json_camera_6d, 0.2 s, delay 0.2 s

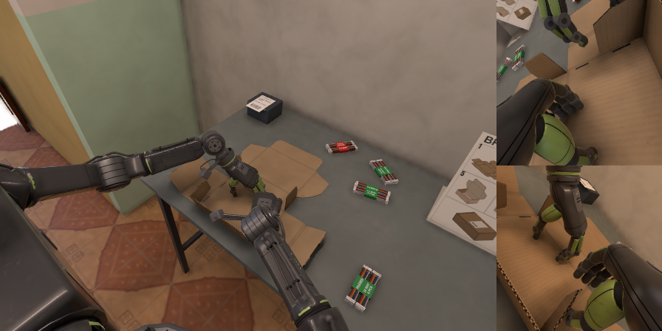R 34 148 826, 4 56 83, 16 -82 55, 45, tips 14 17 124, 21 76 126, 4 76 126, -12 77 122, -28 79 110. L -9 104 958, 1 71 70, -94 -23 24, 57, tips 15 -11 124, 21 -82 125, 4 -83 125, -13 -83 122, -28 -85 110. Base. Camera 759, 0 -72 -70
{"right": {"position": [0.034, 0.148, 0.826], "rotation": [-0.986, -0.116, 0.122, 0.164, -0.821, 0.547], "gripper": 0.045, "thumb": [0.014, 0.017, 0.124], "index": [0.021, 0.076, 0.126], "middle": [0.004, 0.076, 0.126], "ring": [-0.012, 0.077, 0.122], "little": [-0.028, 0.079, 0.110]}, "left": {"position": [-0.009, 0.104, 0.958], "rotation": [-0.333, 0.667, -0.667, -0.943, -0.229, 0.242], "gripper": 0.057, "thumb": [0.015, -0.011, 0.124], "index": [0.021, -0.082, 0.125], "middle": [0.004, -0.083, 0.125], "ring": [-0.013, -0.083, 0.122], "little": [-0.028, -0.085, 0.110]}, "base": [0.000, 0.000, 0.000]}

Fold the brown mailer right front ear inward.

{"right": {"position": [-0.009, 0.145, 0.839], "rotation": [-1.000, -0.022, 0.017, 0.028, -0.788, 0.615], "gripper": 0.042, "thumb": [0.016, 0.020, 0.124], "index": [0.021, 0.075, 0.126], "middle": [0.004, 0.077, 0.126], "ring": [-0.012, 0.077, 0.122], "little": [-0.028, 0.079, 0.110]}, "left": {"position": [-0.015, 0.119, 0.972], "rotation": [-0.333, 0.661, -0.673, -0.943, -0.227, 0.244], "gripper": 0.041, "thumb": [0.016, -0.014, 0.125], "index": [0.022, -0.081, 0.126], "middle": [0.003, -0.081, 0.125], "ring": [-0.012, -0.083, 0.122], "little": [-0.028, -0.084, 0.110]}, "base": [0.000, 0.000, 0.000]}
